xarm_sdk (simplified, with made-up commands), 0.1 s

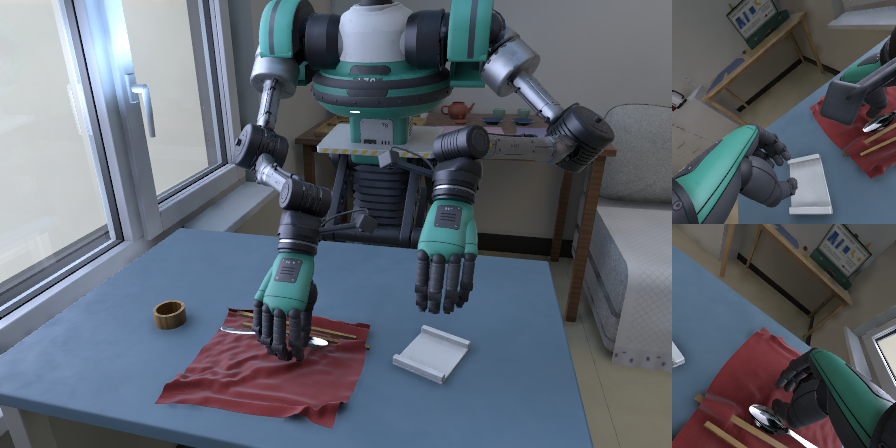R 615 18 25, -1 2 -100, 100 0 -1, 17, tips 15 31 124, 21 63 126, 4 63 125, -12 64 122, -27 65 109. L 556 198 104, 0 -5 -100, -100 -1 0, 25, tips 15 -27 125, 21 -67 125, 4 -67 126, -13 -68 122, -27 -69 109. Base. Camera 1180 264 478, -88 -29 -39, -30 95 -3
right.set_servo_cartesian([615.1, 17.7, 25.1, -179.4, -1.0, 89.8])
right.set_gripper_position(150)
right.move_thumb(14.7, 30.8, 124.1)
right.move_index(20.6, 62.6, 125.5)
right.move_middle(3.9, 62.8, 125.0)
right.move_ring(-12.3, 63.5, 121.6)
right.move_little(-27.5, 65.4, 108.9)
left.set_servo_cartesian([556.4, 198.3, 104.3, 179.9, -2.6, -89.7])
left.set_gripper_position(223)
left.move_thumb(14.7, -26.6, 124.5)
left.move_index(21.0, -66.9, 125.4)
left.move_middle(4.3, -66.6, 125.6)
left.move_ring(-12.9, -67.8, 121.6)
left.move_little(-27.4, -68.8, 108.8)
base.move(0.0, 0.0, 0.0)

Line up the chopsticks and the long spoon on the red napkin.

right.set_servo_cartesian([609.7, 7.0, 33.7, -179.4, -1.1, 89.8])
right.move_thumb(14.7, 30.5, 124.2)
right.move_index(20.6, 62.6, 124.7)
right.move_middle(3.9, 62.9, 125.0)
right.move_ring(-12.3, 63.6, 121.6)
right.move_little(-27.4, 65.5, 108.9)
left.set_servo_cartesian([556.3, 198.2, 104.4, 179.9, -2.6, -89.7])
left.set_gripper_position(222)
left.move_thumb(14.9, -27.0, 124.5)
left.move_index(20.9, -66.1, 125.4)
left.move_middle(4.3, -66.2, 125.6)
left.move_ring(-12.9, -67.3, 121.6)
left.move_little(-27.3, -68.1, 108.8)
base.move(0.1, -0.1, 0.0)
